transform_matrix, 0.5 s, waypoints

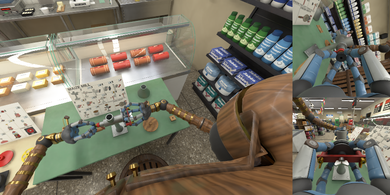R 456 -4 188, 0 100 0, 72 0 -70, 72, tips 0 -45 178, 47 -1 178, 1 47 178, -45 0 178. L 458 218 190, 0 -100 0, 39 0 92, 28, tips 0 25 178, 23 -12 177, -12 -22 177, -22 12 177. Base. Camera 100 -23 900, 53 -19 -82, -34 -94 0
right matrix: 0.699 0.715 0.003 0.456 -0.001 -0.003 1.000 -0.004 0.715 -0.699 -0.001 0.188; gripper: 0.072; thumb: 0.000 -0.045 0.178; index: 0.047 -0.001 0.178; middle: 0.001 0.047 0.178; ring: -0.045 0.000 0.178
left matrix: 0.920 0.392 0.001 0.458 0.002 -0.003 -1.000 0.218 -0.392 0.920 -0.003 0.190; gripper: 0.028; thumb: 0.000 0.025 0.178; index: 0.023 -0.012 0.177; middle: -0.012 -0.022 0.177; ring: -0.022 0.012 0.177
base: 0.000 0.000 0.000

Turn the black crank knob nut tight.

right matrix: 0.709 0.705 -0.001 0.457 0.001 0.001 1.000 -0.002 0.705 -0.709 0.000 0.190; gripper: 0.056; thumb: -0.001 -0.025 0.170; index: 0.019 0.002 0.168; middle: 0.004 0.019 0.168; ring: -0.019 -0.005 0.167
left matrix: 0.407 0.914 0.002 0.460 0.005 0.000 -1.000 0.218 -0.914 0.407 -0.005 0.189; gripper: 0.038; thumb: 0.000 0.030 0.179; index: 0.023 0.000 0.178; middle: 0.000 -0.027 0.180; ring: -0.026 0.000 0.179
